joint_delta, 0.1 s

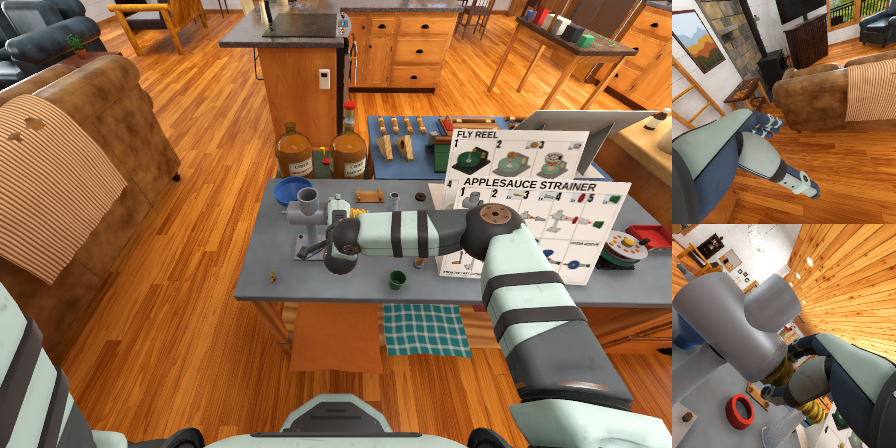R joints 90 10 74 97 60 79 -15, 595 2 170, 64 -1 -77, 77 0 64, 40, tips 11 13 105, 19 66 105, 5 64 106, -8 36 47. L joints 166 -15 -31 81 55 -63 55, 407 444 571, 40 28 -87, 57 -82 0, 81, tips 13 10 103, 18 -89 104, 3 -89 105, -11 -90 102. Torso joints 751. Base. Head 0 50. Camera 133 0 679, 64 0 -77, 0 -100 0

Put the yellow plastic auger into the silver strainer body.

R497500504501503501500499t501502500i500501500m500501500r500500500 B500500500
